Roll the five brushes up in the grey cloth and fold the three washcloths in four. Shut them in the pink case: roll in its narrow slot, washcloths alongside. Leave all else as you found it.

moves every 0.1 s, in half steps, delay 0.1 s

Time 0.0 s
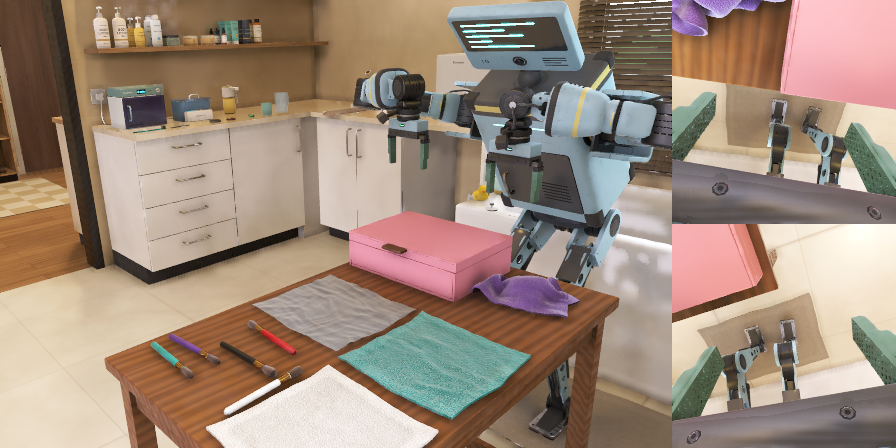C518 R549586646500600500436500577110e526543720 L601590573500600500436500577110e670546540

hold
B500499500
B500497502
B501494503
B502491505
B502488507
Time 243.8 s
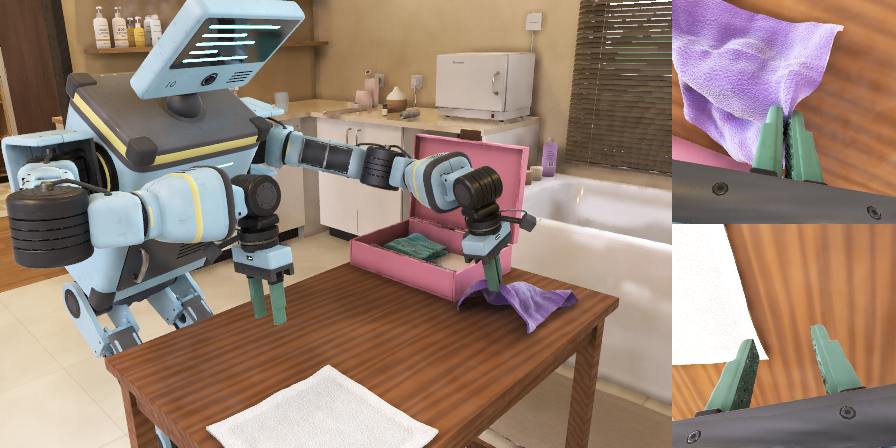C518 R468613470509599490432513572046e405554425 L577621512523597505435520426005e525572575

L452500460507506497500e491494472
L457500460506504499500
L462500464506504499500
L469500474
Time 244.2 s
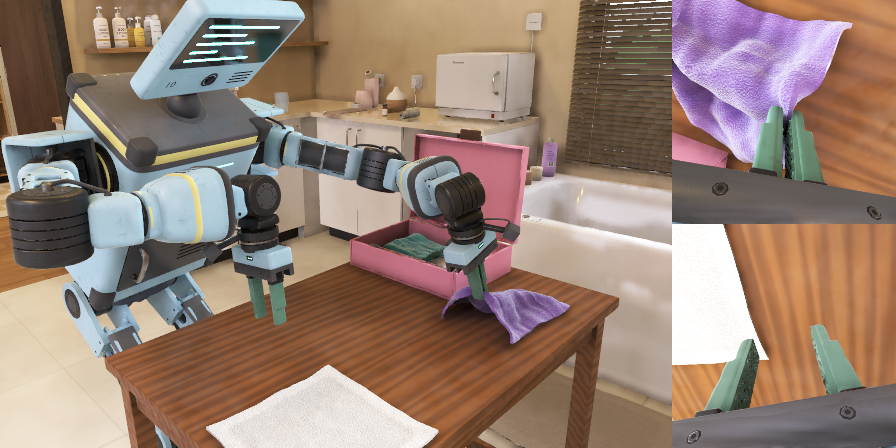C518 R468613470509599490432513572046e405554425 L567621503525597508433523430005e523572569

L476500481503502499500
L488502489
hold
hold
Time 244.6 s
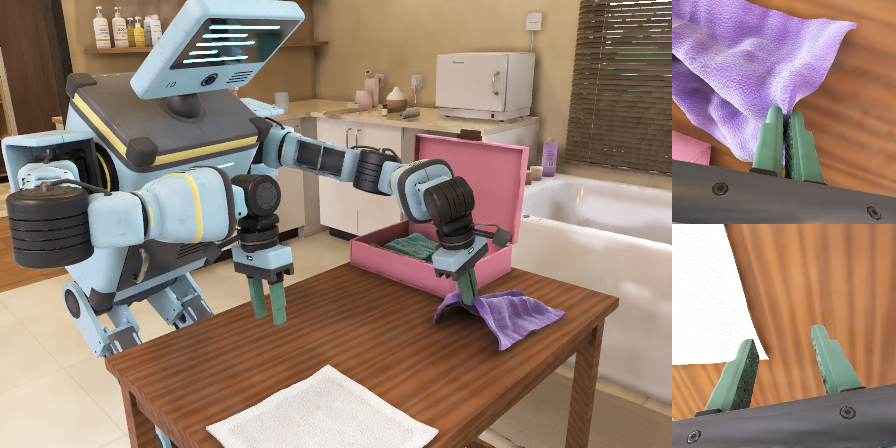C518 R468613470509599490432513572046e405554425 L562621498525596510432525431005e521572565

hold
hold
L488502492
L475506480502502501500
L460512470
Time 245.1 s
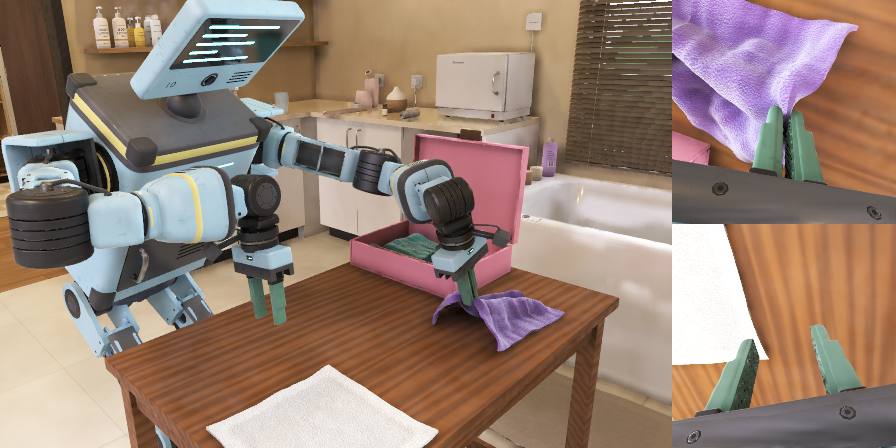C518 R468613470509599490432513572046e405554425 L561621498525596510432525431005e520572564

L452516464503500502500
L450518460
L450516460502500501500
L450518460502500501500
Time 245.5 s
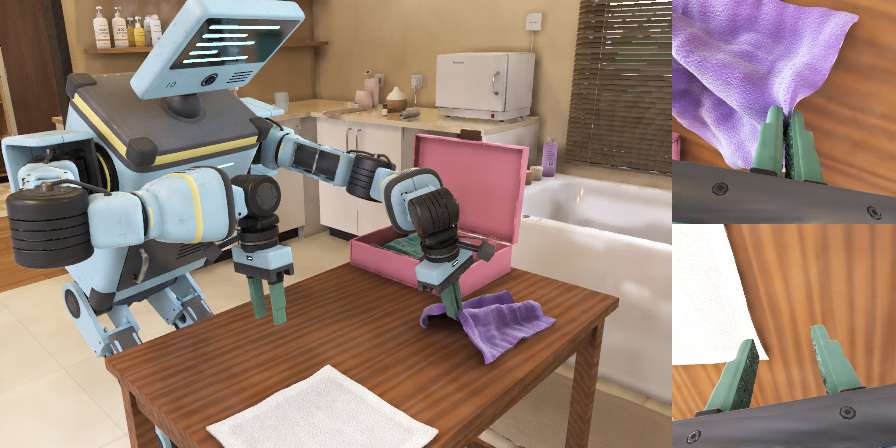C518 R468613470509599490432513572046e405554425 L552624490524596512431525432005e516574558

L451520461503500502500
L452522460
L452522460502500501500
L452522460502500501500e462498457
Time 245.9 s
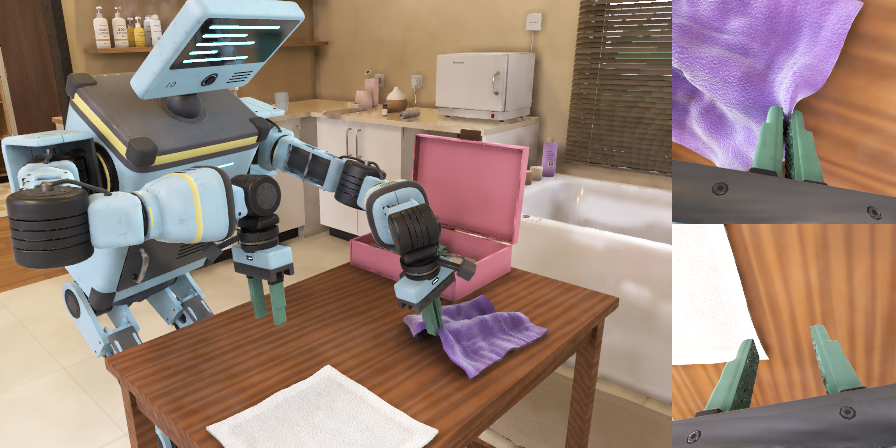C518 R468613470509599490432513572046e405554425 L541629482522597513431525432005e510576549

L452522460502502501500
L452522460502502501500
L452522460501500503500
L457516463
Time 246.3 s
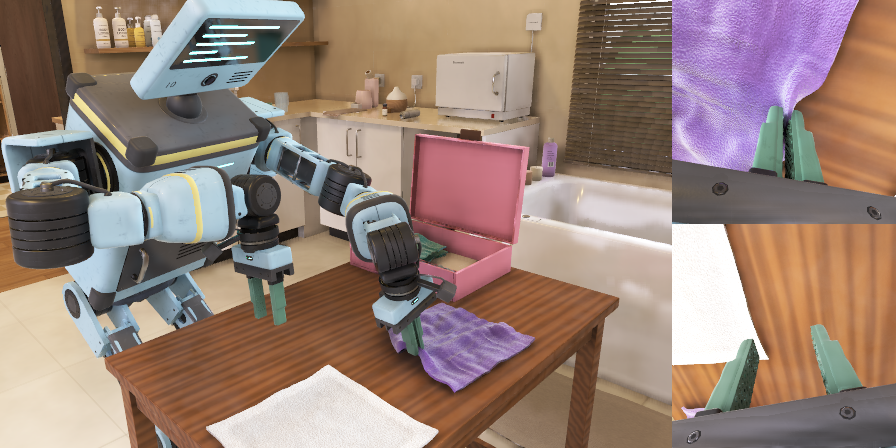C518 R468613470509599490432513572046e405554425 L531633473521597514430525433005e500576540

L461512468
L470510477499500502500
L481506485
L493502493
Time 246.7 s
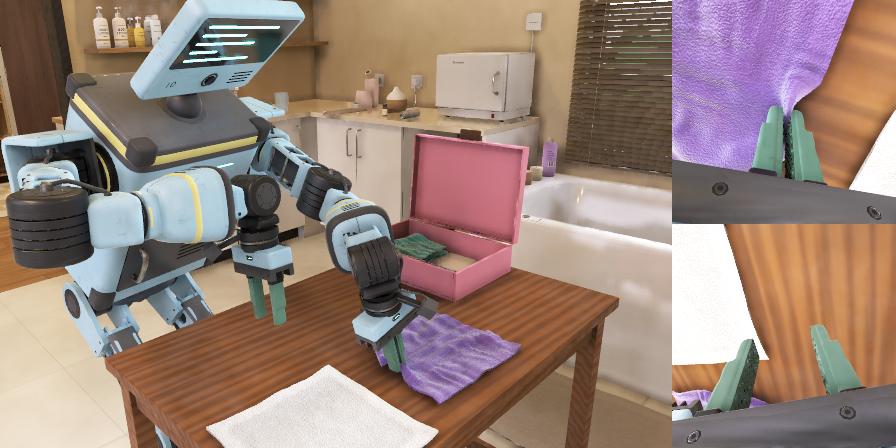C518 R468613470509599490432513572046e405554425 L522637466520597514430524433005e490575532

hold
L500500500
hold
L500500500500500500511
L500498500
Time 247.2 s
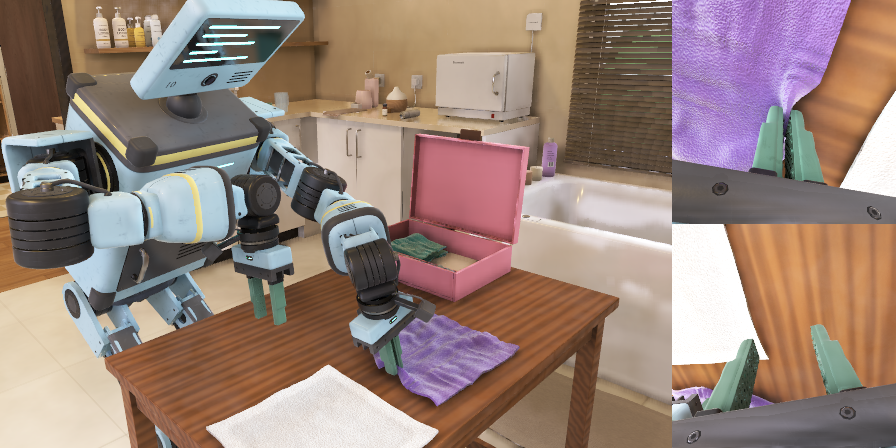C518 R468613470509599490432513572046e405554425 L521637465520597514430524432005e488575531

hold
hold
L500498500
hold
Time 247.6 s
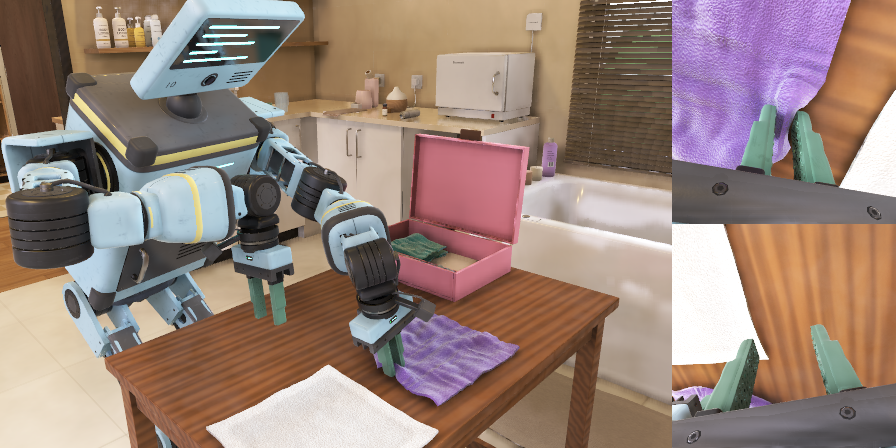C518 R468613470509599490432513572046e405554425 L521637465520597514430524432016e488575531

hold
L493484503496506502509
L488466506493514503514
R502500501 L494454515494522505500
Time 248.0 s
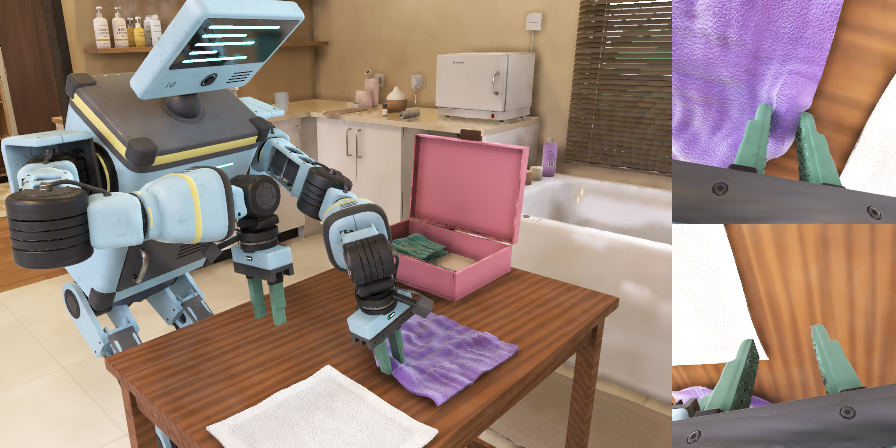C518 R468613470509599490432513572046e405554425 L521634465519597512428522434029e491575533

R504500501 L502450521496528509504
R506500499502500501500 L515454527495534511500e560488551
R507500500 L523464533496536509500
R510500500502500501500 L528474534499534509500
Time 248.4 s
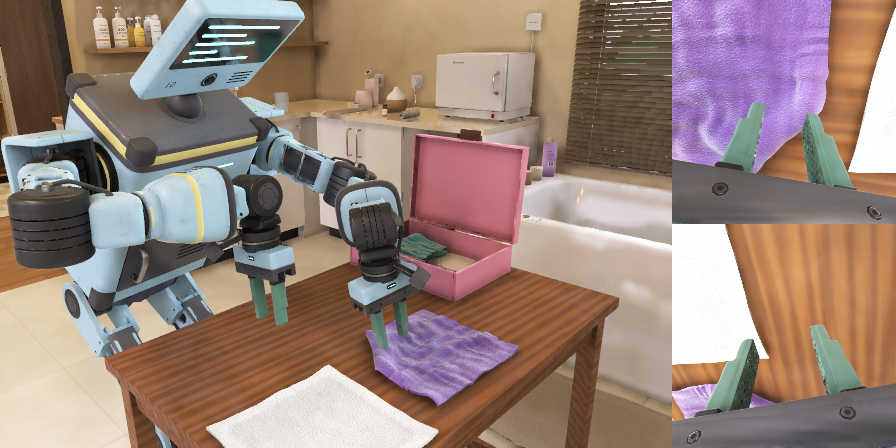C518 R469613470508599490432513572046e405554425 L522624470515599504414515451034e505575543

R513500499503500502500 L527484528502536508504
R514502500502500504500 L526492525501536506500
R517502500502500504500 L529494525502536504500
R522502500 L529494528502536504500
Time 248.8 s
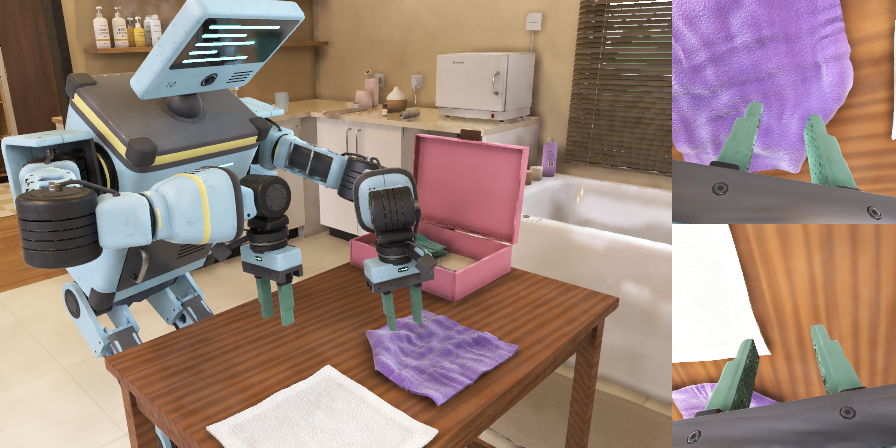C518 R472613470506599492431510572046e407555426 L528621477511599500404511476038e512574552

R523500499503500502500 L529494528502536504500
R526502501 L529496528502536504500
R529502501503500502500 L529496528502536504503
R532502500 L529496528502536504500
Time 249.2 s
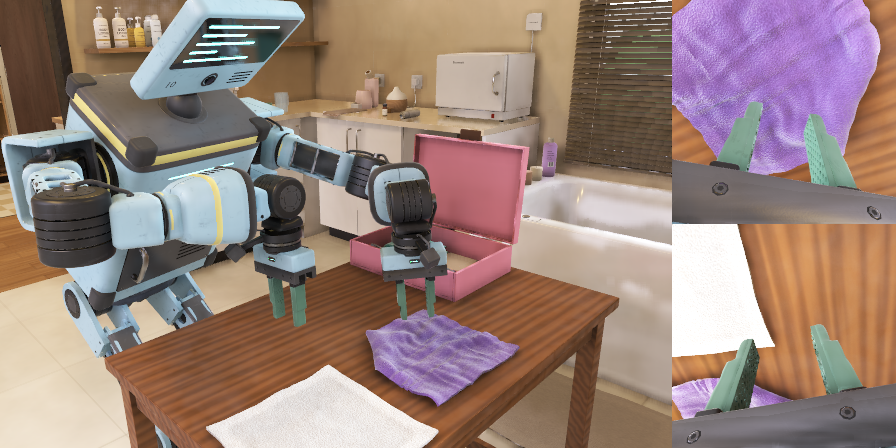C518 R477614470505600494431507572046e411555428 L534620482508600499400508503038e517573558

R536502498503500502500 L531496529502536504500
R539504500 L531496529502536504500
R542504500503500502500 L533496530501536503503
R543504501 L533498530501536503500
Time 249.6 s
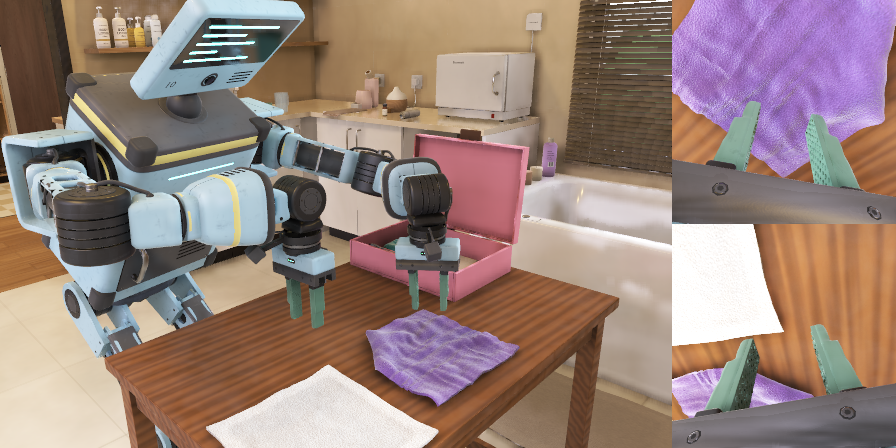C518 R485614470503600496431505572046e416556431 L541619489505600499405505530044e520572563

R546504500502500501500 L532498532502536504500e514488522
R549504500502500501500 L533498530502536504500
R552504499503500502500 L534498531502536504500
R552504499 L531500529502534504500
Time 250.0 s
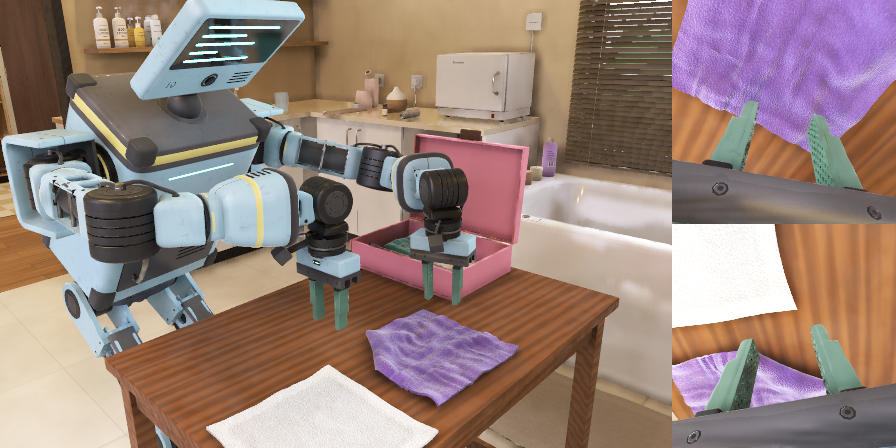C518 R495615470501600498431502572046e424557437 L548618495502600499416502554044e523571569

R547504499501500503500 L528500527502530501503
R537502499 L522500520502524501500
R529502501502500501500 L517498517502518501500
R517502500 L510498510502510501500
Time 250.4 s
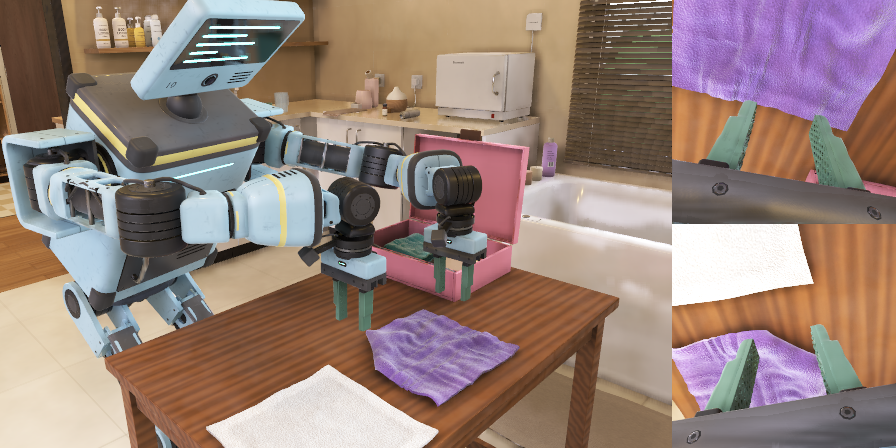C518 R504616470499600499431500572046e431558444 L553618501500600500429500571047e524570572

hold
L500500500
hold
hold
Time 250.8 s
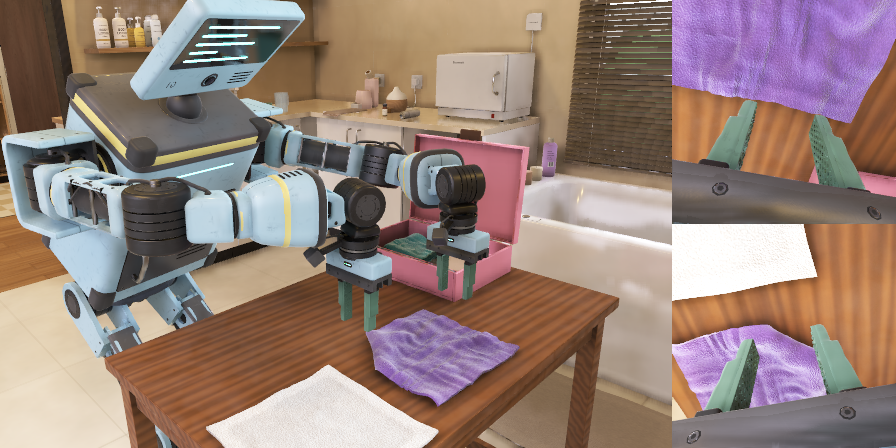C518 R506616470499600500431499572046e433559446 L554618501500600500431499573047e524570572

R517506500501502498500 L506504499
R540512498502502497497 L511508498500502500497
R560524500502502497500 L517518497500504500500
R572534501503504495500 L521526495498504499500
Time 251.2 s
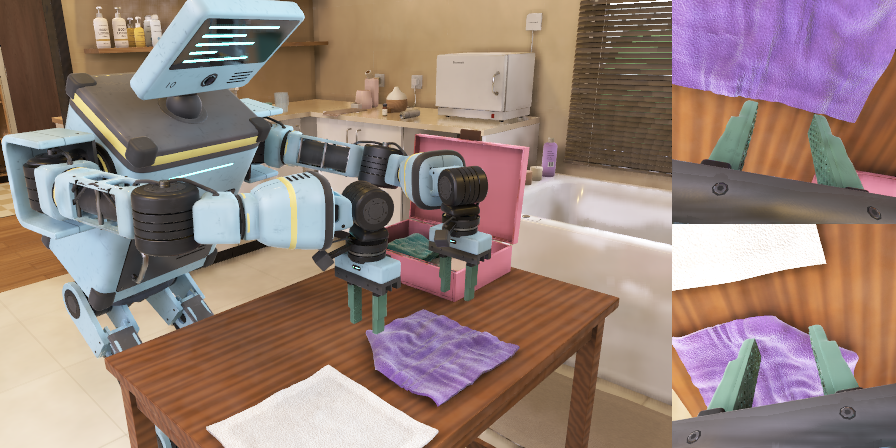C518 R511618470500600501432499573043e435560448 L556619501499600500432499573044e524570571

R567544502505506493500 L519536494498504499500
R552550502505504493500 L515544496500504500500
R534556499503504495500 L508552498500504500500
R519562501503504495500 L504556498
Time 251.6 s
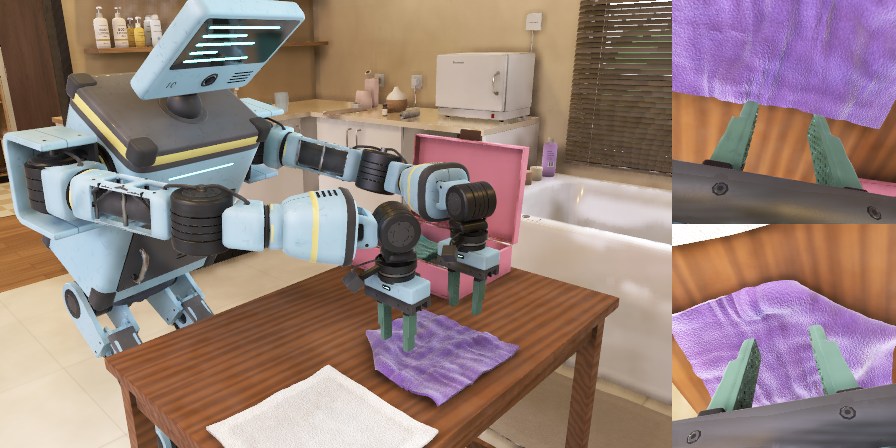C518 R524627470504600505434499575043e444565463 L560627500499600500434500575044e522572568

R507556500 L503550499500502500500
R503542499 L500540500
R501522498 L500524500
R500508500
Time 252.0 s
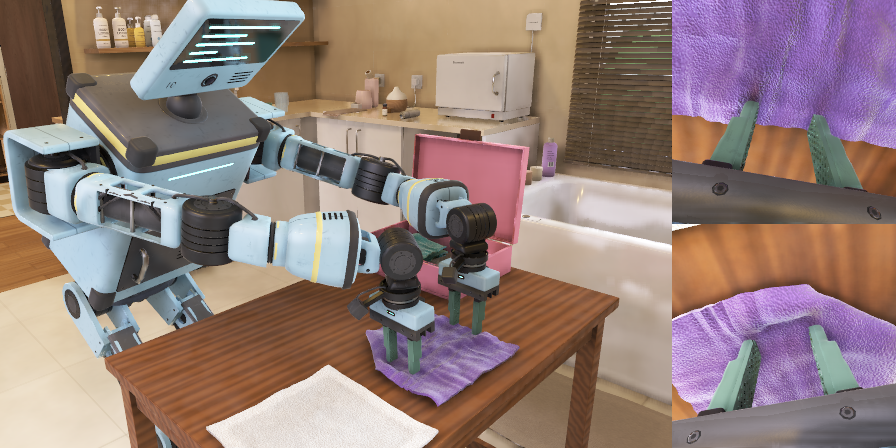C518 R526638470505600506435499576043e446571468 L560637500499600500435500576044e520577566

R500502500500500500497 L500500500500500500497
R500502500500500500509 L500500500500500500496
L500500500
hold
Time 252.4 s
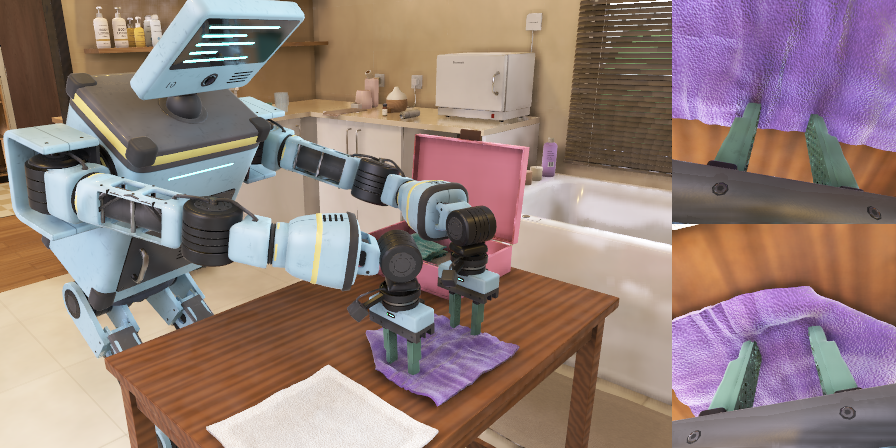C518 R526638470505600506435499576042e446572469 L560638500499600500435500576040e520577566

hold
R500502500
R500504500 L500504500
L500506500500500500503
R500504500 L500508500
R500506500 L500508500
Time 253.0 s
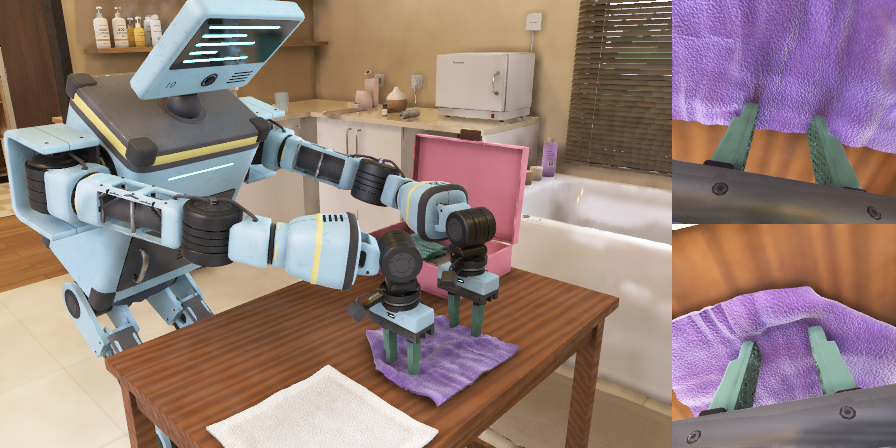C518 R526638470505600506435499576042e446572469 L560639500499600500435500576042e520578566

L500508500
L500508500
hold
R500506500500500500490 L500508500500500500490
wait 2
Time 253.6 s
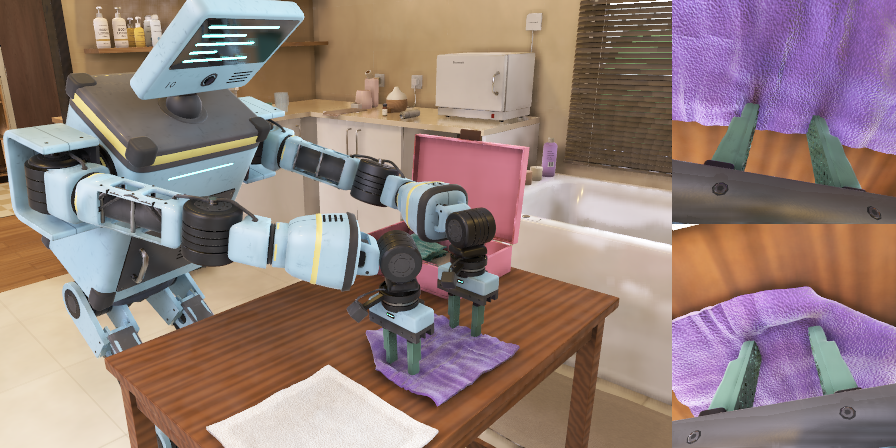C518 R526638470506600506435499576038e446572469 L560639500500600500435500576036e520578566

R500506500
R500506500500500500490 L500508500500500500490
R500506500500500500490
hold
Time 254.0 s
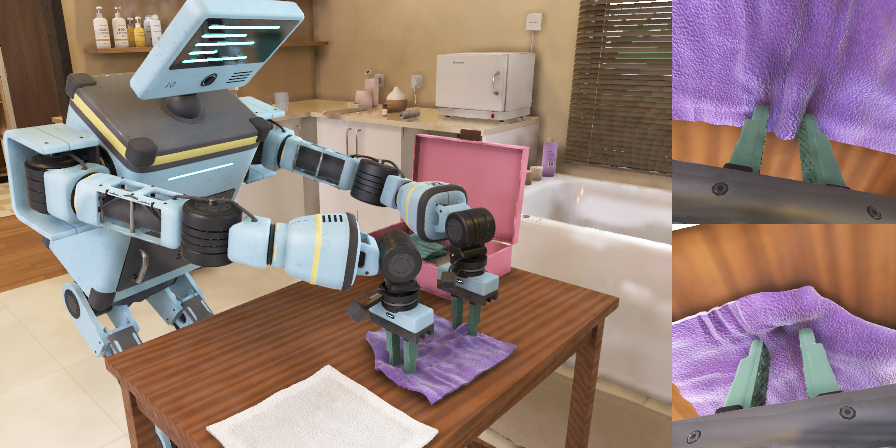C518 R526638470506600506435500576023e446572469 L560639500500600499435500576023e520578566

hold
R500506500502500501490 L502510501502500501490
R500506500502500501490 L502508501502500501490
hold
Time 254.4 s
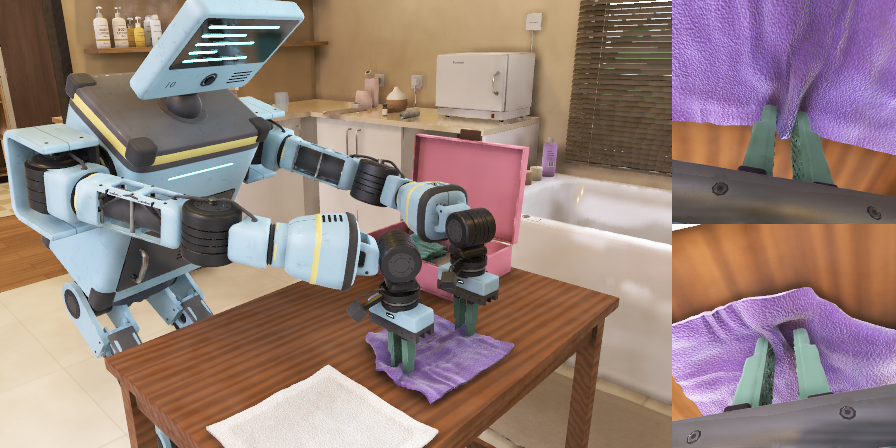C518 R526638470506600506435499576013e446572469 L560639500499600500435500576014e520578566

hold
R500508500500500500493 L500508500500500500493
R500508500500500500493 L500508500500500500493
R499506502 L501508503500500500495
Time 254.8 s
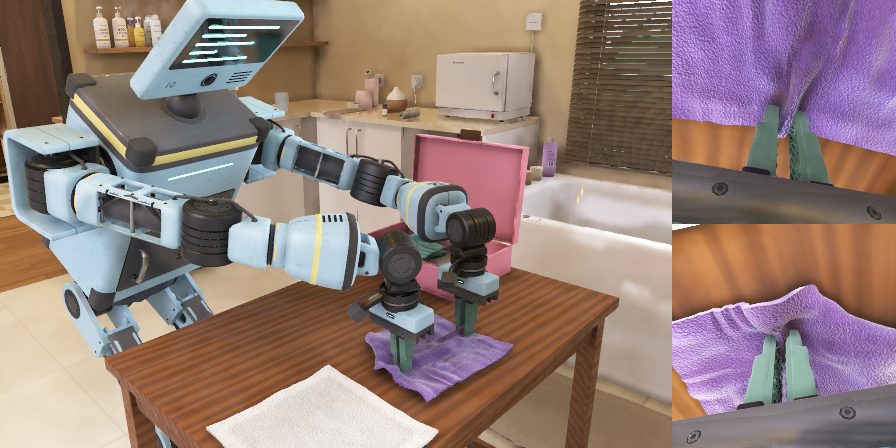C518 R526638470506600506435500576005e446572469 L560639500499600500435500576006e520578565

L502510501
L502508501
hold
L502508501500500500490
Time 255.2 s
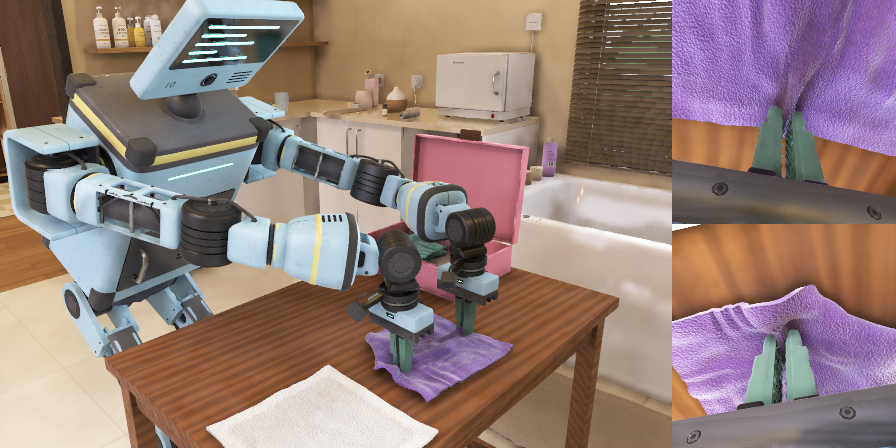C518 R526638470506600505435500576005e446572468 L560639500499600499435500576005e520578566

R500508500
L502510501
R500506500
L502508501
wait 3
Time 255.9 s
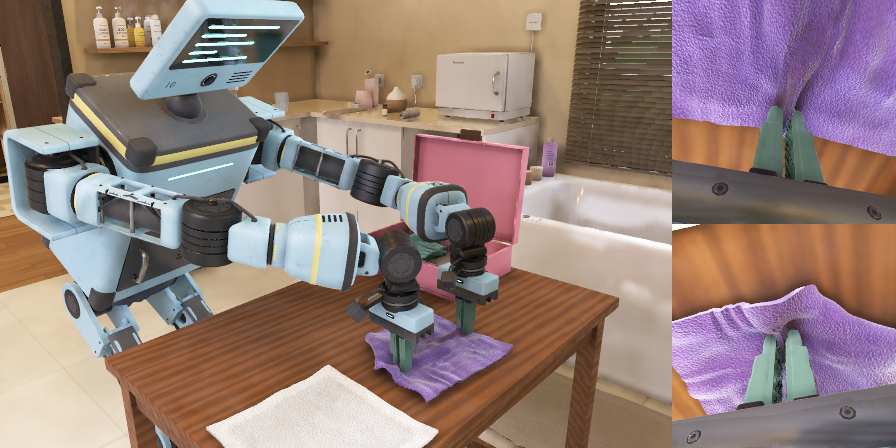C518 R526638470506600506435500576005e446572469 L560639500499600499435500576005e520578566

hold
hold
L502510501
R500508500
L502508501
hold
R500506500
hold
L502510501
hold
L502508501
R500508500
hold
hold
hold
R500506500 L502510501
hold
hold
L502508501
R500508500
hold
hold
R500506500
L502510501
hold
hold
R500508500 L502508501
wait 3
R500506500 L502510501
hold
hold
L502508501
R500508500
hold
hold
R500506500
hold
L502510501
hold
hold
R502498501 L503498499501498498500
R502486501500498500500 L504486498
R503470499498498499500 L503470495499498497500
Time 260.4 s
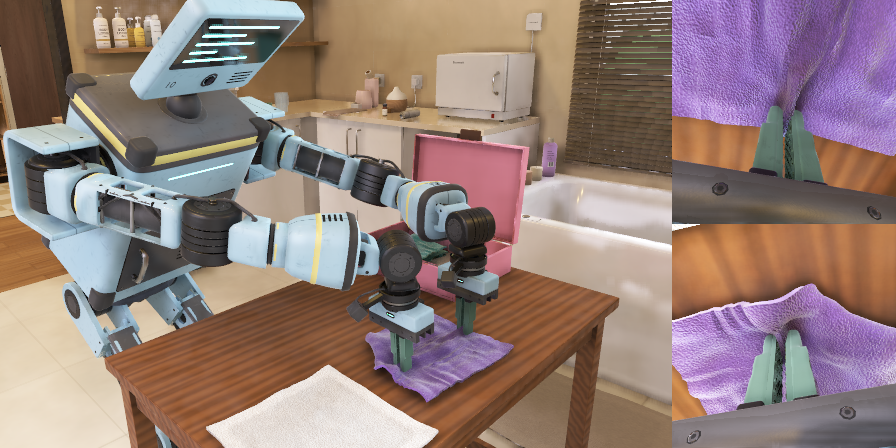C518 R526638470506600506435499576005e446572469 L560638500500600500435500576004e520578566

R502456497498500496500 L503456492498500496500
R503452495496500495500 L505450493496500495500
R506452495495500494500 L506450495495500494500
R506452495493500493500 L506450495493500493500
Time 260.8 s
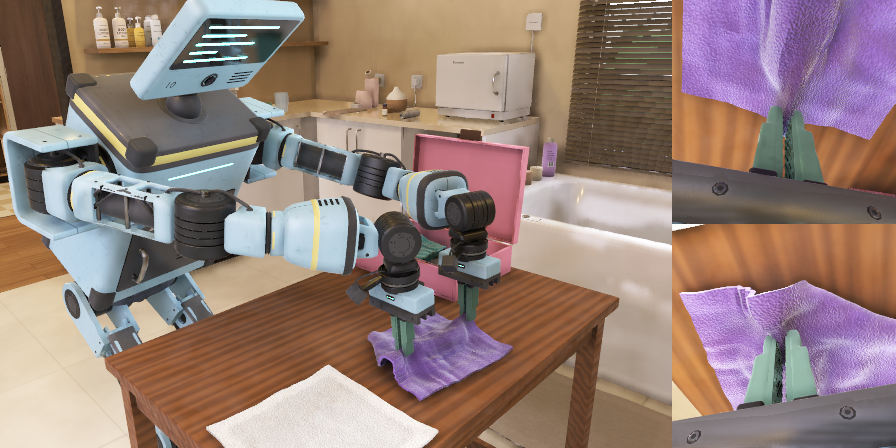C518 R527628469509600503435504576005e445566463 L561628499504600497435505576004e522574568

R506450495493500493500 L505452493493500493500
R505450493493500493500 L503452495493500493500
R505452496493500493500 L502452497491500492500
R498454499490500490500 L498454499490500490500
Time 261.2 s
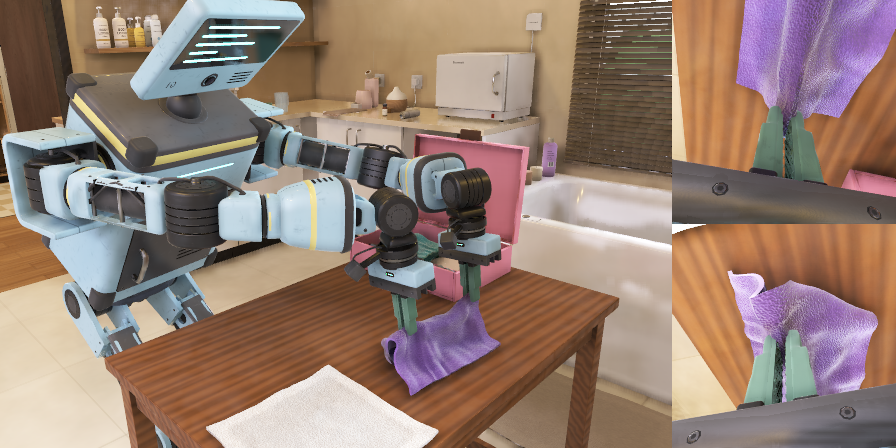C518 R528618469514599498435511575005e443562460 L562618498509599492435512575004e523571570

R492456502488500489500 L493456500488500489500e515486535
R489460502488500489500 L487460501488500489500
R488464504490500490500 L486466503488500492500
R488474504493500493500 L488476504492500494500
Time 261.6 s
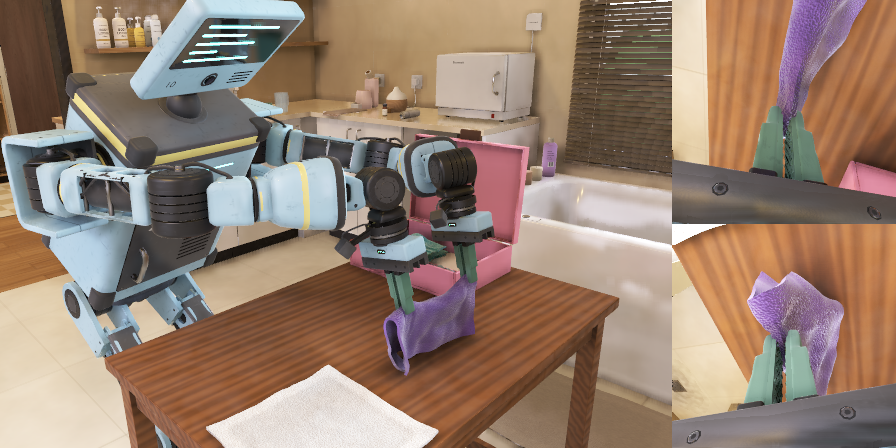C518 R526609469522597490436522574005e440555454 L560609498517597484436523574004e526568578

R492480502495500497500 L491482503495500497500
R494490501 L494490501497500498500
hold
hold
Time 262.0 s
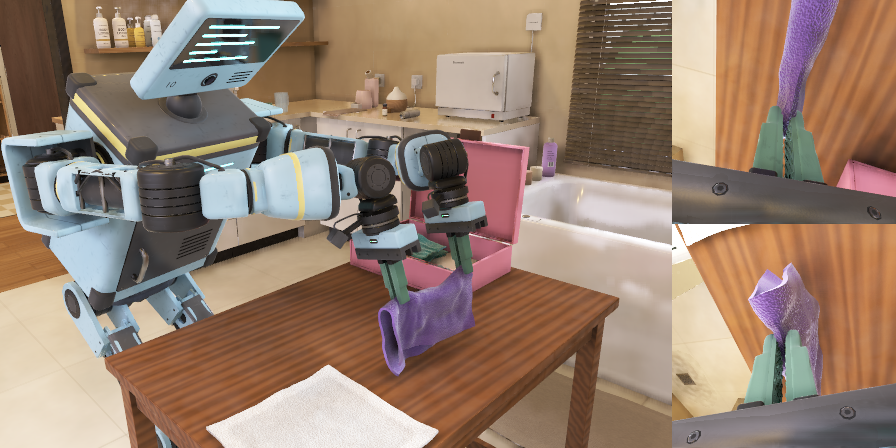C518 R524606469524596486437526573005e438552451 L558606498519596481437527573004e527568582

hold
hold
hold
hold
